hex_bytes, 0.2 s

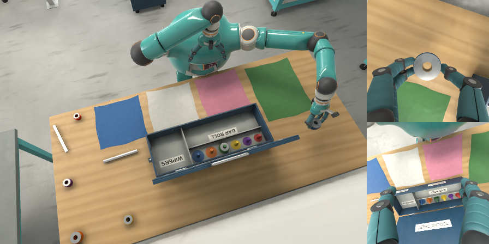R 86 810 643, 0 100 0, 99 0 12, 126, tips 0 -75 146, 12 74 147, -12 74 147. L 611 1042 432, 19 93 -30, -85 1 -53, 47, tips 0 32 145, 12 -33 146, -12 -32 147. Base. Camera 1180, -2 92 39, 100 2 0

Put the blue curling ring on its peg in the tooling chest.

8008008008008008000008008008008008008008008008006748A870D800800800BE2800800800800800800800800800800800800
